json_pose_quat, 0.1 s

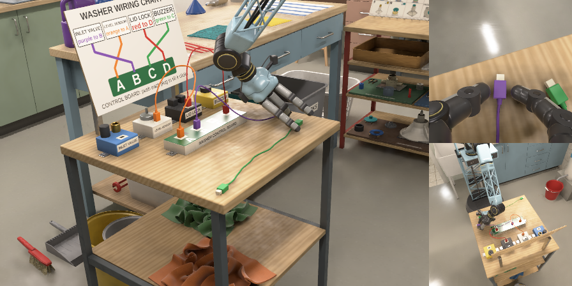R 771 -222 23, -28 -57 -78, -90 43 1, 27, tips 0 -26 175, 30 124 157, 0 25 178, -30 125 157. Base. Camera 40 1140 619, 53 -74 -41, -82 -57 -5
{"arm": {"position": [0.771, -0.222, 0.023], "rotation": [0.285, 0.502, -0.798, 0.175], "gripper": 0.027, "thumb": [0.000, -0.026, 0.175], "index": [0.030, 0.124, 0.157], "middle": [0.000, 0.025, 0.178], "ring": [-0.030, 0.125, 0.157]}, "base": [0.000, 0.000, 0.000]}

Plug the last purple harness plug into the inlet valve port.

{"arm": {"position": [0.770, -0.221, 0.022], "rotation": [0.285, 0.503, -0.798, 0.173], "gripper": 0.025, "thumb": [0.000, -0.024, 0.176], "index": [0.030, 0.124, 0.158], "middle": [0.000, 0.022, 0.178]}}
